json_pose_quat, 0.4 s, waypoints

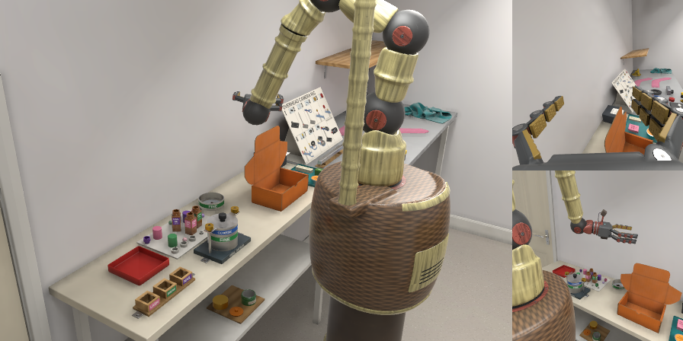R 577 -23 432, 74 -67 -10, -68 -72 -14, 132. Base. Camera -751 1131 913, 69 -60 -40, -65 -76 1
{"arm": {"position": [0.577, -0.023, 0.432], "rotation": [0.198, 0.673, -0.314, 0.640], "gripper": 0.132}, "base": [0.000, 0.000, 0.000]}

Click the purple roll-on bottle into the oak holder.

{"arm": {"position": [0.580, 0.019, 0.397], "rotation": [0.207, 0.759, -0.257, 0.562], "gripper": 0.090}}
